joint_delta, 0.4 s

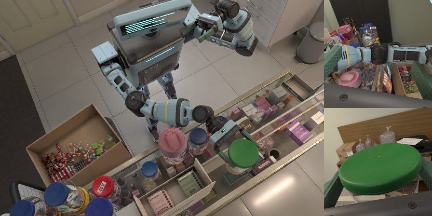R joints 116 3 -74 45 -155 40 56, 793 -30 410, 99 15 -4, 15 -99 1, 106. L joints 95 33 -13 125 -74 68 -5, 289 88 492, 12 -99 -7, -91 -9 -41, 110. Torso joints 488. Camera 908 -359 1315, -43 17 -89, 51 85 -8

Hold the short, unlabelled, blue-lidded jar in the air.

R498506500511497504504504
